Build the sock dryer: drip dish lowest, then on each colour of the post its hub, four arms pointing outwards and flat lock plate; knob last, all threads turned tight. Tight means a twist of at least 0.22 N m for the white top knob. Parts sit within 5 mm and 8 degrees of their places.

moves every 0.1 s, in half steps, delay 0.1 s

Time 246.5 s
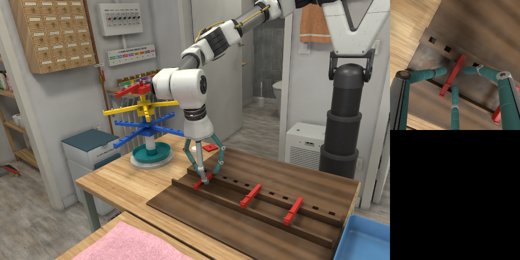C522 R495609422509599513579501439039t500475700i522513699m477513699e510519498

Rt500505500i496498500m503498500
Rt500505500i496498500m503498500
Rt500505500i496498500m503498500
Rt500505500i496498500m503498500
Rt500505500i496498500m503498500
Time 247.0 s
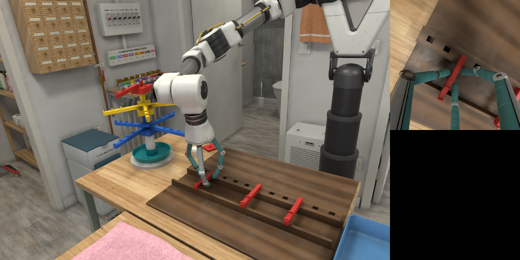C522 R496611422510599513579500439026t500482700i517510699m482511699e510520497

Rt500505500i496498500m503498500
Rt500505500i496498500m503498500
Rt500500499i496497500m503498501
Ri501500500m504498501
Rm504497500
Rt500499500m506496499
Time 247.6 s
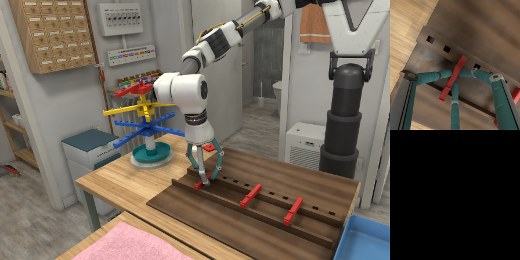C522 R496611422510599513579500439018t500485699i512508700m486509700e510520498

Rm506496499
Rt500504499i493495498m507496498
Rt500517494i480488492m516490492
Rt500527489i470482485m526483486
Rt500528488i474483486m526481485
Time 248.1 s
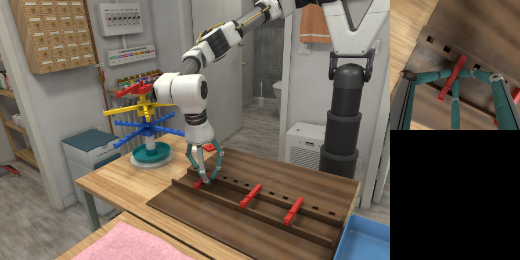C522 R496611422510599513579500439010t500485699i508506698m493506699e510520498

Rt500528488i478482487m523479486
Ri479481488
R503494502t500525490i479480488m522478487
R503480502i479479488
R503462502500498500500t500526490i480479488m521477487
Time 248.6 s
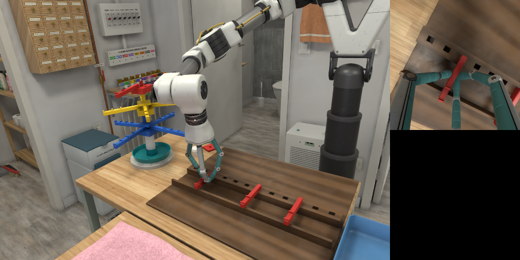C522 R496611422510599513579500439005t500487698i505506697m496506697e510520498

R503438500500490500500
R503418500500480500500m520477486
R502394501500458500500
R501380508500438500500t500527489i481479488m519477487
R495370519502422501500
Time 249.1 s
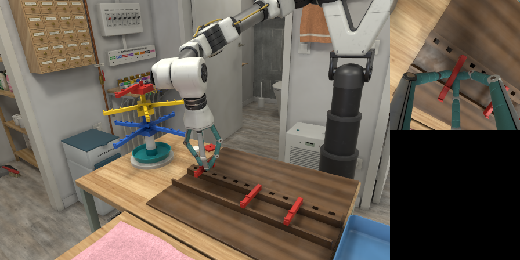C522 R495598422508599514585500448005t500486698i505505697m496505697e507515499

R488366534502416501500i482479488m518476487
R481364546502414501500
R477366555500412500500i483479489m517476488
R476366557500412500500
R476368557500412500500t500528488i484479489m516476488
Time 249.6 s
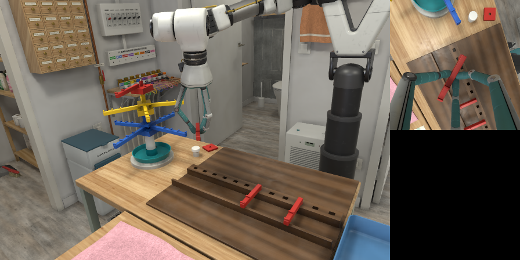C522 R491570429498599515600501506005t500485698i505504697m496504698e501501507

R476368557502412501500e482426565
R473372560502412501500t500529488i485479489m515476488e486424570
R471380566500412500500i486479490m515476489e491430577
R467392571500412500500
R463406580500412500500i487479490m514476489
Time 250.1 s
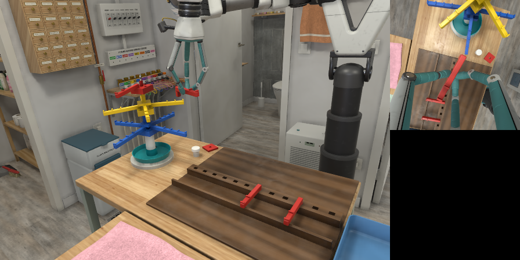C522 R484543442488599510576502566005t500485698i505504697m496503698e497486522

R458420586500412500500
R454434594500410500500i488478490m513476489
R448446602500410500500
R444460611500410500500
R440474618500412500500
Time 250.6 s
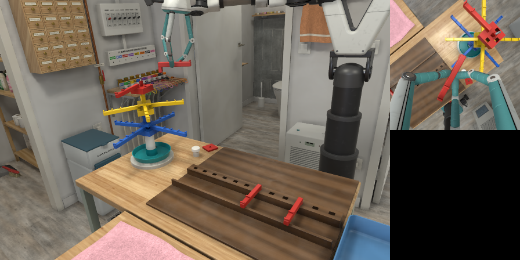C522 R474527459484599500520503598005t500485698i505503697m496503698e499479544

R436486623500412500500i489477491m512477490
R432492625500412500500
R434496623500412500500
R437502619500416500500
R450516596500422500500
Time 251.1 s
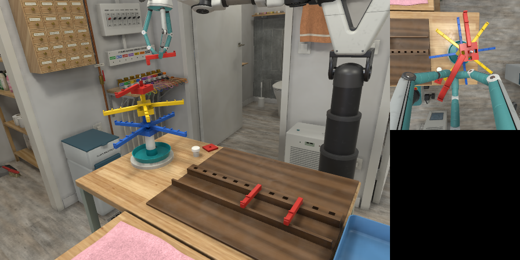C522 R458524487489599490451503587005t500484699i505503697m496503698e509476571

R463536570500428500500t500531487
R477562533500434500500
R485576503500444500500
R488568480502462501500
R489548471500480500500
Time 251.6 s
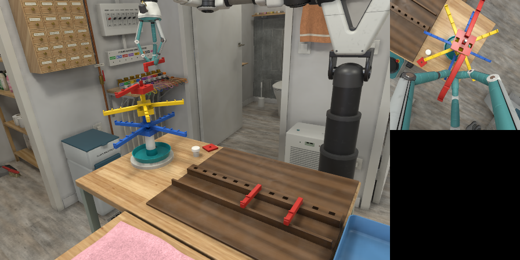C522 R452533498495599486417504556005t500484698i505503697m496503698e512476576

R493524477
R499508489499498502500
hold
hold
hold
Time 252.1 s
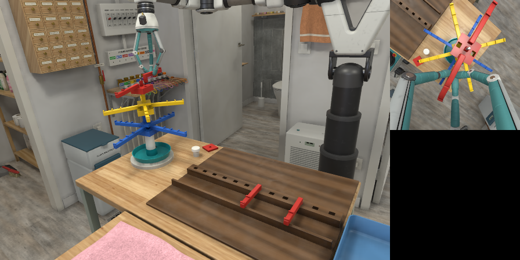C522 R450540494496599485412504548005t500484698i505503697m496503698e510478573

hold
hold
hold
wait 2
R502500497500504500500
R501500498502508501500
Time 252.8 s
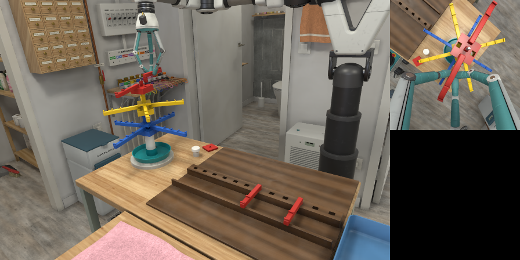C522 R450540494496599485413504548005t500484698i505503697m496503698e510478573

R501502498
R503502500
R503506500t500532486i489478491m511477491
R504508501
R504510501
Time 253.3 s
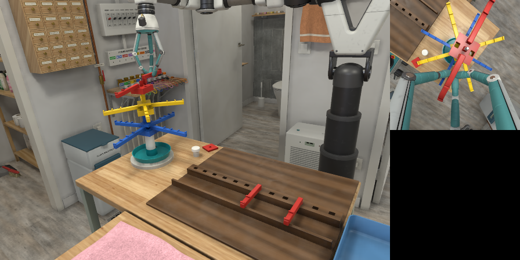C522 R449541494495599486414503551005t500484698i505503697m496503698e510478573

R504512501
R504516501
R504518501
R504518501
R504516501
